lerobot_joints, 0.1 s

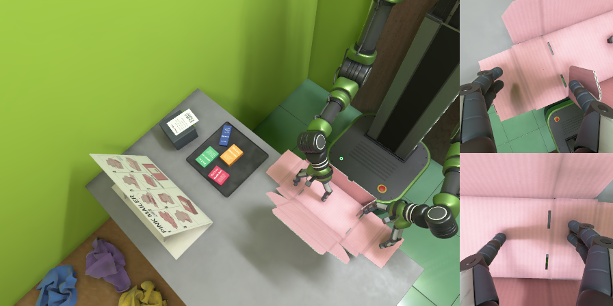R joints -12 15 83 37 -79 87, 606 -47 21, 32 1 -95, 13 -99 3, 100, tips 0 -59 145, 12 58 147, -12 58 146. L joints 13 9 93 49 -105 53, 572 211 53, 44 -21 -87, -44 -90 0, 107, tips 0 63 145, 12 -61 147, -12 -61 147. Torso joints 654. Base. Camera 1033 159 1304, -23 -38 -90, -71 70 -12
{"right_j1.pos": -12.4, "right_j2.pos": 14.8, "right_j3.pos": 83.3, "right_j4.pos": 37.2, "right_j5.pos": -79.4, "right_j6.pos": 87.1, "right_grip.pos": 79, "right_thumb_x.pos": 0.0, "right_thumb_y.pos": -59.1, "right_thumb_z.pos": 145.3, "right_index_x.pos": 11.5, "right_index_y.pos": 57.9, "right_index_z.pos": 146.9, "right_middle_x.pos": -11.5, "right_middle_y.pos": 58.3, "right_middle_z.pos": 146.4, "left_j1.pos": 13.4, "left_j2.pos": 9.0, "left_j3.pos": 93.3, "left_j4.pos": 49.5, "left_j5.pos": -105.1, "left_j6.pos": 52.6, "left_grip.pos": 85, "left_thumb_x.pos": 0.0, "left_thumb_y.pos": 62.8, "left_thumb_z.pos": 145.2, "left_index_x.pos": 11.5, "left_index_y.pos": -61.0, "left_index_z.pos": 147.1, "left_middle_x.pos": -11.5, "left_middle_y.pos": -61.4, "left_middle_z.pos": 147.0, "t1.pos": 654.3, "forward.pos": 0.0, "left.pos": 0.0, "turn_left.pos": 0.0}

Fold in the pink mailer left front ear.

{"right_j1.pos": -12.6, "right_j2.pos": 14.8, "right_j3.pos": 81.1, "right_j4.pos": 37.0, "right_j5.pos": -78.0, "right_j6.pos": 86.1, "right_grip.pos": 82, "right_thumb_x.pos": 0.0, "right_thumb_y.pos": -64.8, "right_thumb_z.pos": 145.3, "right_index_x.pos": 11.5, "right_index_y.pos": 57.9, "right_index_z.pos": 146.9, "right_middle_x.pos": -11.5, "right_middle_y.pos": 54.2, "right_middle_z.pos": 147.8, "left_j1.pos": 7.9, "left_j2.pos": 11.9, "left_j3.pos": 91.4, "left_j4.pos": 45.6, "left_j5.pos": -106.6, "left_j6.pos": 65.2, "left_grip.pos": 86, "left_thumb_x.pos": 0.0, "left_thumb_y.pos": 63.7, "left_thumb_z.pos": 144.9, "left_index_x.pos": 11.5, "left_index_y.pos": -60.6, "left_index_z.pos": 147.0, "left_middle_x.pos": -11.5, "left_middle_y.pos": -61.4, "left_middle_z.pos": 146.9, "t1.pos": 653.3, "forward.pos": 0.1, "left.pos": 0.0, "turn_left.pos": 0.0}
